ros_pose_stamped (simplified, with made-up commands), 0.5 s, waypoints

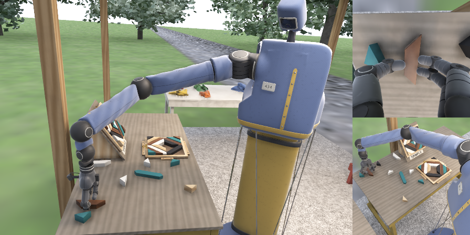R 834 -641 862, 0 0 -100, -84 -54 0, 26, tips 0 -25 159, 15 24 160, -15 24 160. Base. Camera 1479 120 1659, -83 -44 -35, -49 87 6
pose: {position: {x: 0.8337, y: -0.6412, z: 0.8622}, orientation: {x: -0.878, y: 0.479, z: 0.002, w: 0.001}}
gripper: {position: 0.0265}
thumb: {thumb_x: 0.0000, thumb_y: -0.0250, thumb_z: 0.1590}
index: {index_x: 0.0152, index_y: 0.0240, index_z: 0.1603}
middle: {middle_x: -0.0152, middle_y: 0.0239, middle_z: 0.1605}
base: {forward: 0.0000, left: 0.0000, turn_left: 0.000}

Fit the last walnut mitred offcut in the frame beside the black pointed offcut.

pose: {position: {x: 0.8299, y: -0.6406, z: 0.8791}, orientation: {x: -0.874, y: 0.487, z: 0.003, w: 0.001}}
gripper: {position: 0.0109}
thumb: {thumb_x: 0.0000, thumb_y: -0.0220, thumb_z: 0.1567}
index: {index_x: 0.0152, index_y: 0.0220, index_z: 0.1593}
middle: {middle_x: -0.0152, middle_y: 0.0219, middle_z: 0.1595}
